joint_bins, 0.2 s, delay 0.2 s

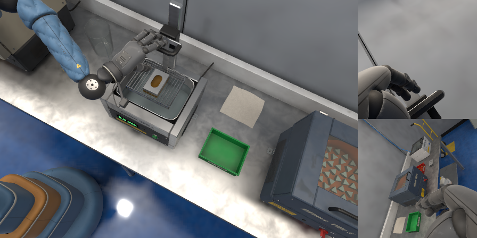R joints 71 43 -29 108 -82 72 -87, 461 -113 670, -22 95 -21, 93 13 -35, 96, tips 17 -13 122, 29 106 124, 6 107 125, -18 107 121. L joints 85 90 -112 110 -10 -95 116, 395 701 393, 25 78 -58, -18 -55 -82, 89, tips 17 6 124, 28 -99 125, 6 -100 125, -17 -100 121. Torso joints 583. Camera 629 304 969, -10 38 -92, 89 45 8

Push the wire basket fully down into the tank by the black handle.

128 128 128 128 128 128 128 255 128 128 128 128 128 128 128 128 128 128 128 128 118 119 123 118 128 127 143 208 128 128 128 128 128 128 128 128 128 128 128 128 128
